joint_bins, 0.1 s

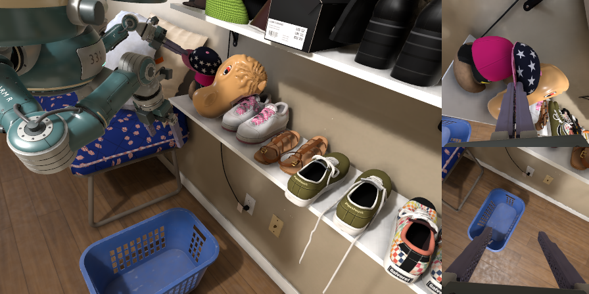R joints 65 38 -60 119 -105 87 5, 329 -47 1014, 16 38 -91, 93 -37 1, 80. L joints -37 28 75 134 -112 66 61, 260 475 1093, 87 24 -44, 49 -29 82, 1. Torso joints 604. Camera 498 -675 1421, -3 84 -55, 99 11 12

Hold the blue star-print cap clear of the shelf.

128 128 128 128 128 128 128 255 128 127 128 129 128 128 128 1 128
